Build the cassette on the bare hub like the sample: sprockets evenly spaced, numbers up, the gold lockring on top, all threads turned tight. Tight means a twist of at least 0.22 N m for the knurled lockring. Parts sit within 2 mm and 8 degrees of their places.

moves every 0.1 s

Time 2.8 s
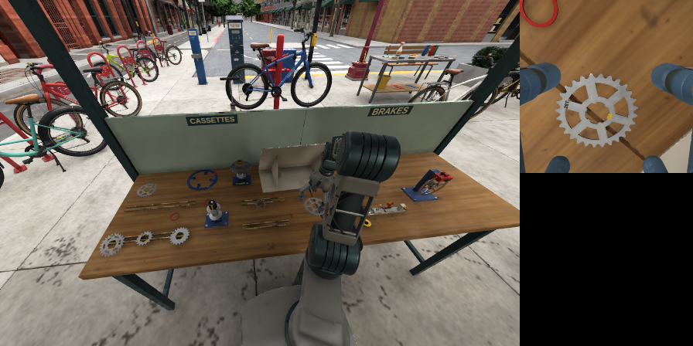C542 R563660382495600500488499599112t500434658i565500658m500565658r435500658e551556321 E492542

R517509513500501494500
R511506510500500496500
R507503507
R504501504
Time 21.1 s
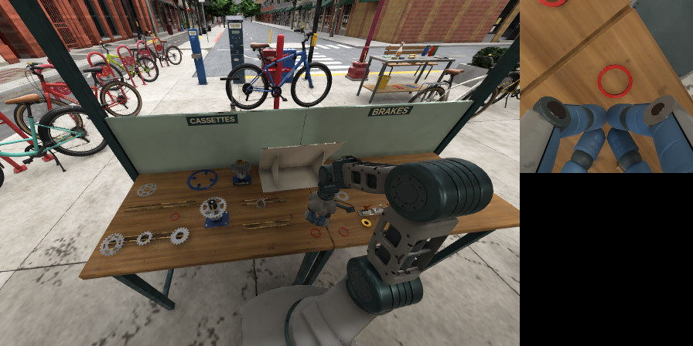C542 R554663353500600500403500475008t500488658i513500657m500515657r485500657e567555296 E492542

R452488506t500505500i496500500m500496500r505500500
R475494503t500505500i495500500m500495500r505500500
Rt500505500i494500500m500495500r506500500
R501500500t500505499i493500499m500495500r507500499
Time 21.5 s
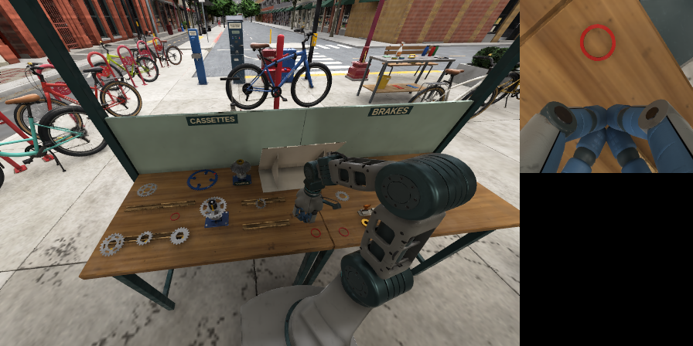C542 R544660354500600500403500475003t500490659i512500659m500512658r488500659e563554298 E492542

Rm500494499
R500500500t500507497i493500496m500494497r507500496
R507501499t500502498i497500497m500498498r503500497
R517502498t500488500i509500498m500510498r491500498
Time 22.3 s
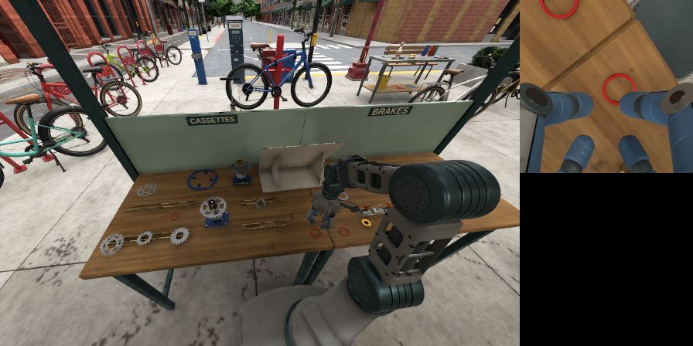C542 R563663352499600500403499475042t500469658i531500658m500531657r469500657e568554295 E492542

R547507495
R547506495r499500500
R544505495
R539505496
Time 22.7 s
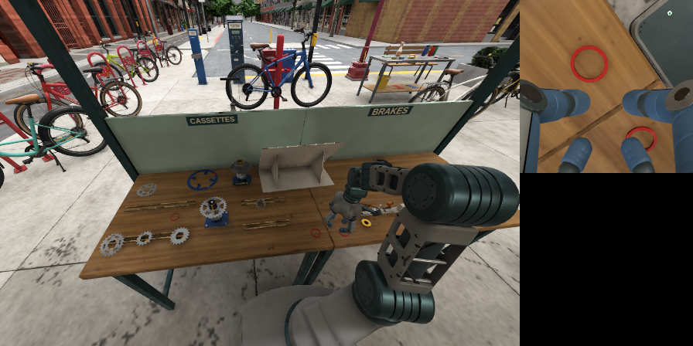C542 R582665350499600500403499474047t500467657i533500657m500533658r467500657e574555295 E492542

R530504497
R522503498
R515502499
R510502499
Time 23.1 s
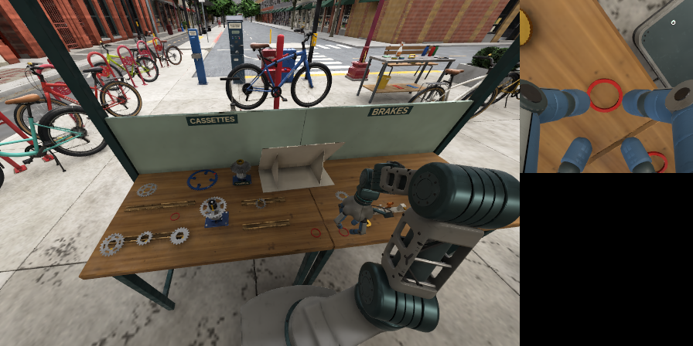C542 R591667350500600500403499475047t500467657i533500657m500533658r467500657e577556295 E492542

R505501499
hold
hold
hold
R500507501
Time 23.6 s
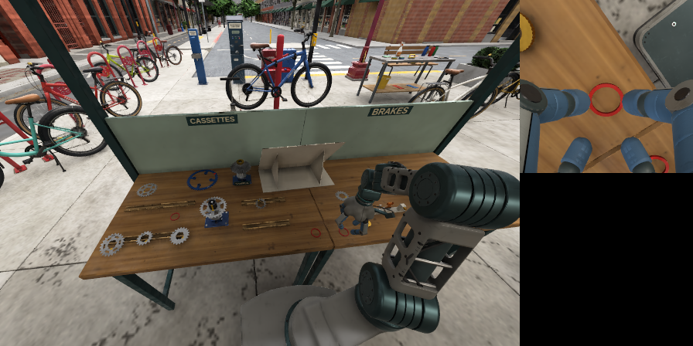C542 R592667349500600500403500475047t500467657i533500657m500533658r467500657e578556295 E492542

R500515501
R500520500
R499521500
R499519500
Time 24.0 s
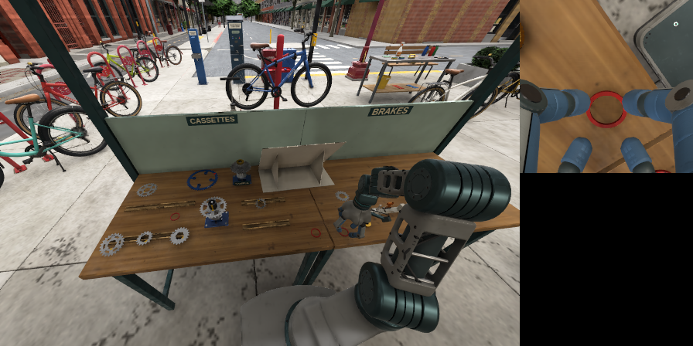C542 R592674349500600500403500475047t500467657i533500657m500533658r467500657e579558300 E492542

R500515500
R500509500
R500505500
R500502500
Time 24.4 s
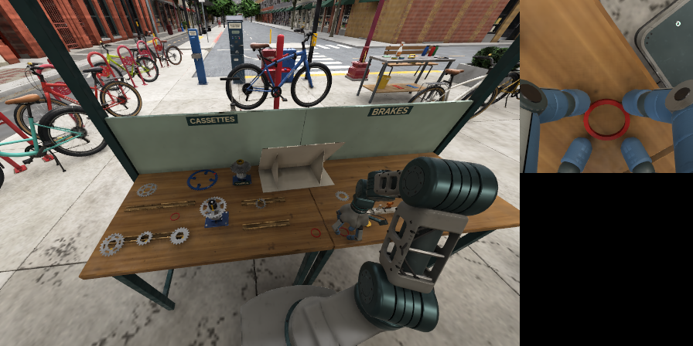C542 R592679350500600500403500475047t500467657i533500657m500533658r467500657e580560304 E492542

hold
hold
Rt500504500i496500500m500495500r504500500
hold
Rt500504500i496500500r504500500
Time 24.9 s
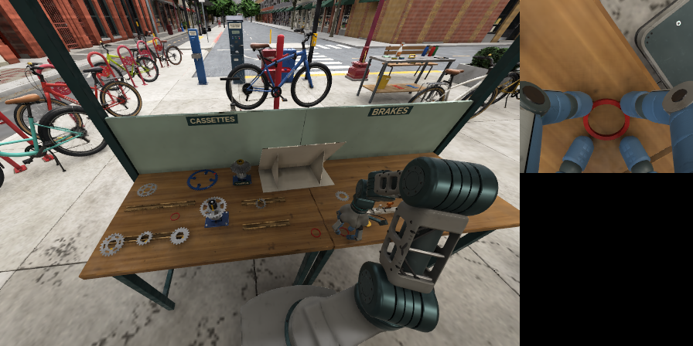C542 R592679350500600500403500475041t500470657i530500657m500530658r470500657e580560303 E492542

Rt500504500i496500500m500495500r504500500
Rt500504500i496500500m500495500r504500500
Rt500504500i496500500m500495500r504500500
Rt500504500i496500500m500495500r504500500
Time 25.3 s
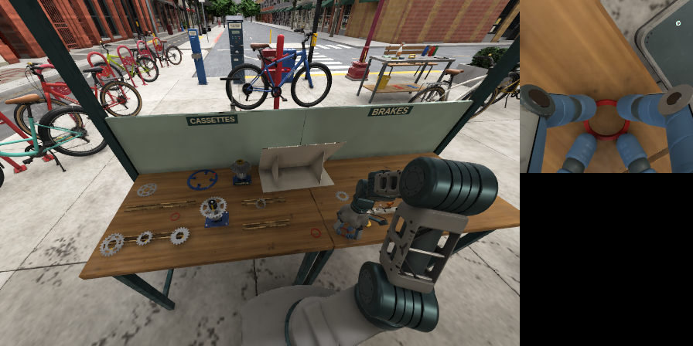C542 R592679350500600500403500475034t500474657i526500657m500527658r474500657e580560303 E492542

Rt500504500i496500500m500495500r504500500
Rt500504500i495500500m500494500r504500500
Rt500504500i495500500r505500500
R500502500t500504500i496500500m500494499r504500500
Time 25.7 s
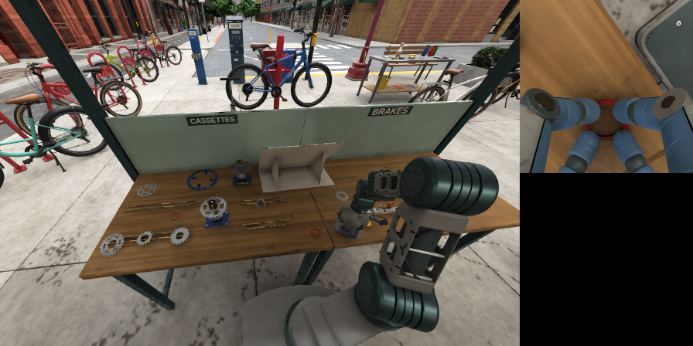C542 R592678350500600500403500475023t500479657i521500657m500521658r479500657e580560303 E492542

Rt500504500i495500500m500494499r504500500
Rt500501500i499500500m500499500r501500500
Rt500503499i495500498m500494498r505500498
Rt500506496i491500495m500490495r509500495
Rt500508496i488500494m500487494r512500494
Rm500487493
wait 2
R500498500
R499493500
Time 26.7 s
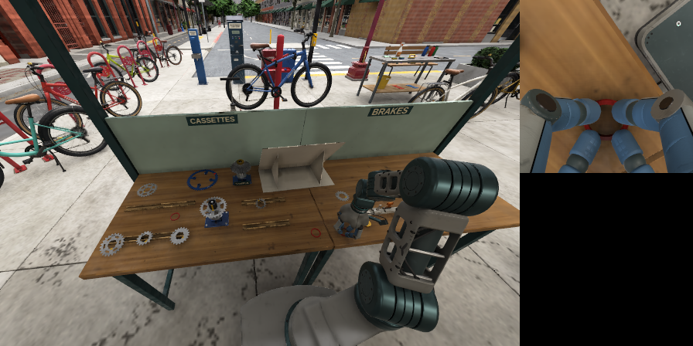C542 R592678350500600500403500475022t500479657i520500657m500521658r479500657e580559303 E492542

R492485501
R482479501
R466480504
R452483506
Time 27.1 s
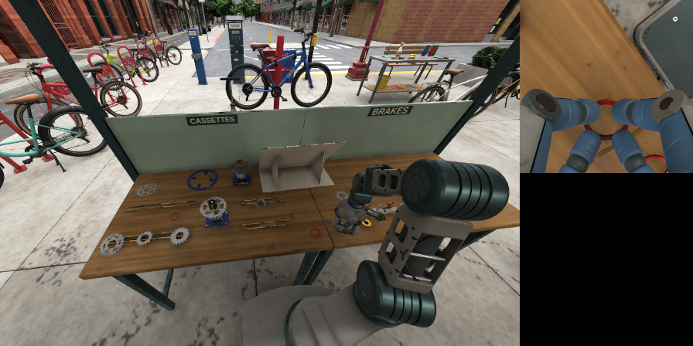C542 R584671350500600500403500475022t500479657i520500657m500521658r479500657e575557298 E492542

R444485507
R442486506
R442486506
R442486506
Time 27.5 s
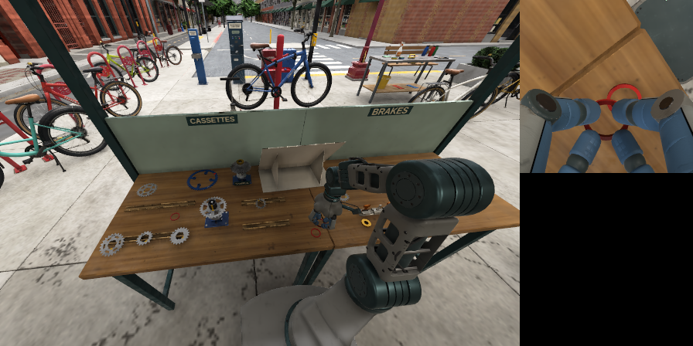C542 R560665353500600500403500475022t500479657i520500657m500521658r479500657e567554297 E492542

R442486507
R442486507e486501509
R442486506
R443486506
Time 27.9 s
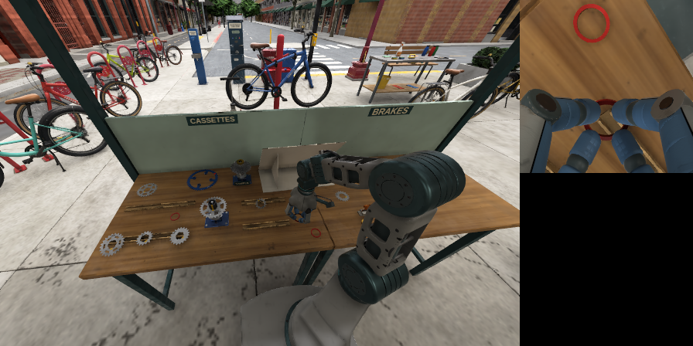C542 R535659356500600500403500475022t500479657i520500657m500521658r479500657e560554300 E492542

R442486507
R441486507
R442486506
R442486507
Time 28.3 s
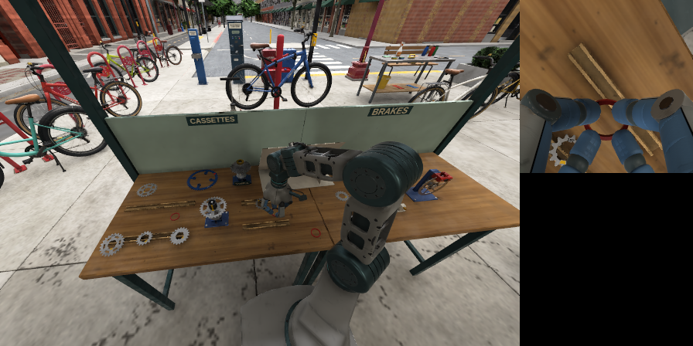C542 R511652358500600500403500475022t500479657i520500657m500521658r479500657e550555307 E492542

R442486507
R443486506
R443486506
R442486507
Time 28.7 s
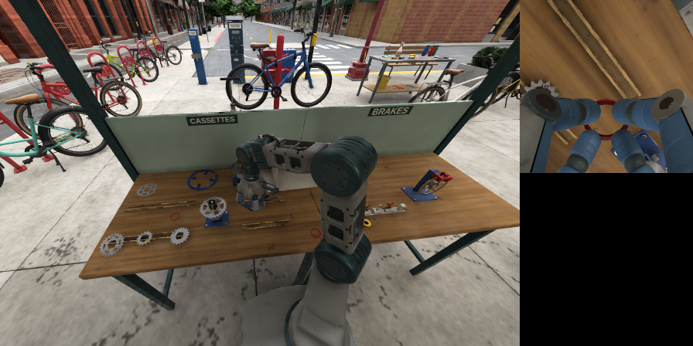C542 R489647360500600500403500475022t500479657i520500657m500521658r479500657e536557315 E492542

R442487507
R442487506
R443489506
R446493506
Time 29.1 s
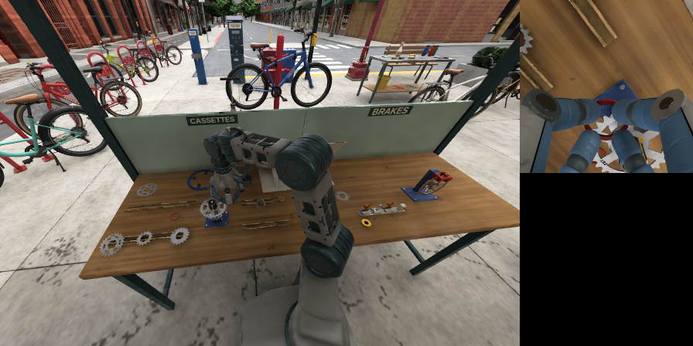C542 R465641363500600499403500475022t500479657i520500657m500521658r479500657e518560321 E492542

R455499505
R465503503e472513509
R478506502e483510506
R489509501e491505503
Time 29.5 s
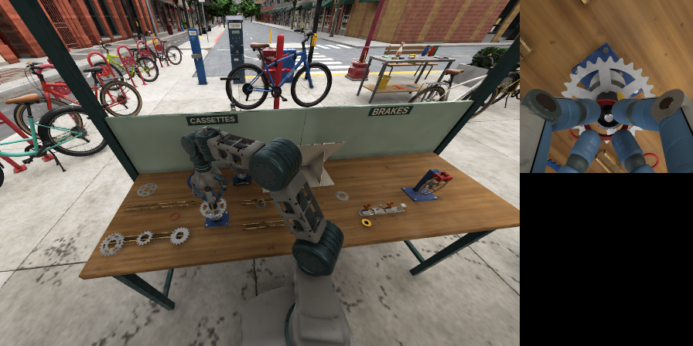C542 R447641365500600499403500475022t500479657i520500657m500521658r479500657e505565325 E492542

R496507501e497503502
R500504500
R501501500
hold
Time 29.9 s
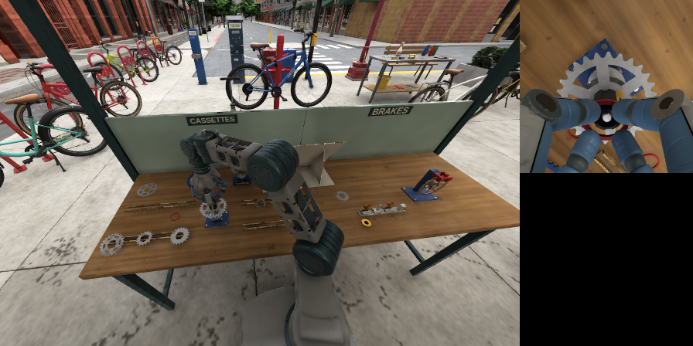C542 R445644365500600500403500475022t500479657i520500657m500521658r479500657e504566326 E492542

hold
hold
R500502500
R500504500
R500505500
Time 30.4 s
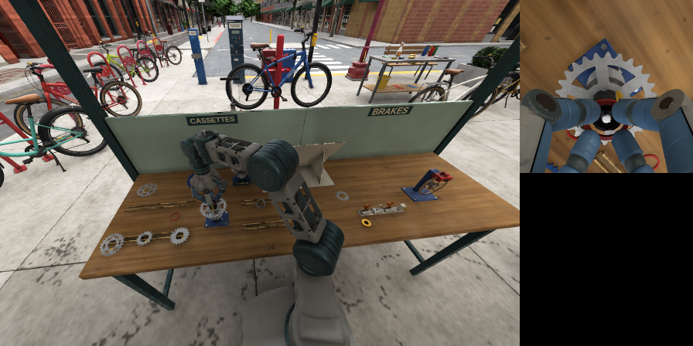C542 R445644365500600500403500475022t500479657i520500657m500521658r479500657e505566326 E492542

R500504500
R500504500
R500503500
R500502500
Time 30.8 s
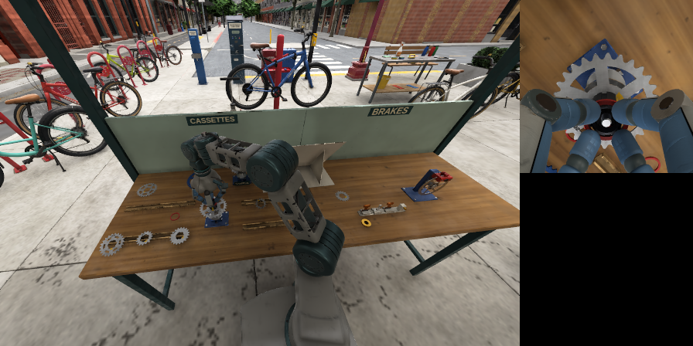C542 R445646365500600500403500475022t500479657i520500657m500521658r479500657e504567326 E492542

R500501500
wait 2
Rt500507497i490500495m500489495r510500495
Rt500500498i498500497m500497497r502500497
Rt500493500i507500500m500506500r494500500
Rt500490500i510500500m500510500r490500500
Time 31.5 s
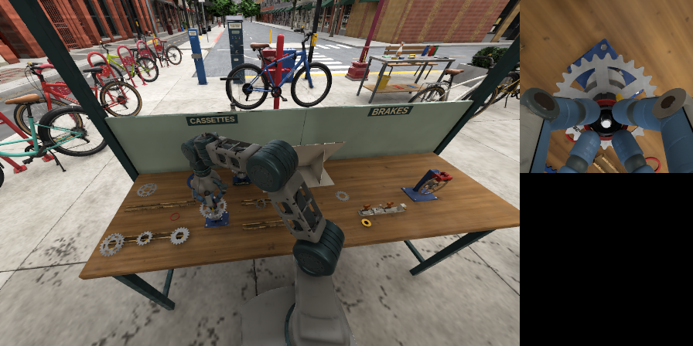C542 R445646365500600500403500475023t500478656i521500656m500521657r479500656e504567326 E492542

Rt500491501i511500501m500511501
Ri506500501m500507501r494500501
hold
hold
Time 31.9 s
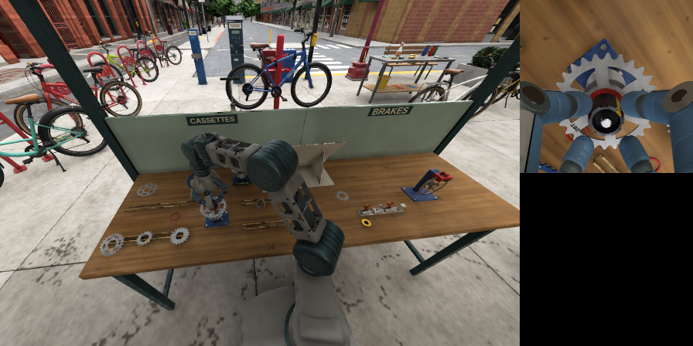C542 R445646365500600500403500475042t500469657i531500658m500531658r470500657e504567326 E492542

R500496500t500488500i512500500m500512500r488500500
R501489500t500476500i524500500m500524500r476500500
R507483504503500501500t500473500i527500500m500527500r473500500
R519481510507500504500
